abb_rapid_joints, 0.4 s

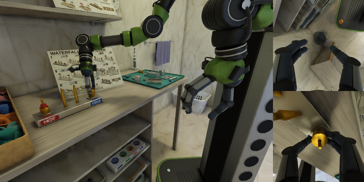R joints -3 26 58 38 -89 83, 608 -128 74, 0 -3 -100, 14 -99 3, 31, tips 0 -24 144, 12 24 146, -12 25 146. L joints 0 -44 136 0 -110 0, 210 220 132, 37 0 -93, -93 0 -37, 60, tips 0 39 145, 12 -38 146, -12 -38 146. Torso joints 768. Base. Camera 393 521 314, -4 -93 -36, -100 5 -2
T_ROB_R: MoveAbsJ [-3.2,26.3,58.3,37.9,-88.8,83.1], vmax, fine, tool0;
T_ROB_R: g_MoveTo 31.4;
T_ROB_R: Set_thumb [0.0,-23.8,144.3];
T_ROB_R: Set_index [11.5,24.2,146.0];
T_ROB_R: Set_middle [-11.5,25.3,146.1];
T_ROB_L: MoveAbsJ [0.1,-44.0,135.8,0.1,-109.6,-0.3], vmax, fine, tool0;
T_ROB_L: g_MoveTo 59.6;
T_ROB_L: Set_thumb [0.0,38.9,145.2];
T_ROB_L: Set_index [11.5,-37.8,146.5];
T_ROB_L: Set_middle [-11.5,-37.8,146.5];
Set_torso [767.6];
Set_base [0.0,0.0,0.0];

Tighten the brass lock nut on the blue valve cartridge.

T_ROB_R: MoveAbsJ [-3.1,25.4,60.0,38.0,-88.1,84.7], vmax, fine, tool0;
T_ROB_R: g_MoveTo 38.7;
T_ROB_R: Set_thumb [0.0,-28.1,144.5];
T_ROB_R: Set_index [11.5,28.4,146.5];
T_ROB_R: Set_middle [-11.5,29.8,146.6];
T_ROB_L: MoveAbsJ [0.0,-44.0,135.8,0.1,-109.6,-0.2], vmax, fine, tool0;
T_ROB_L: g_MoveTo 60.5;
T_ROB_L: Set_thumb [0.0,39.3,145.1];
T_ROB_L: Set_index [11.5,-38.6,146.5];
T_ROB_L: Set_middle [-11.5,-38.6,146.5];
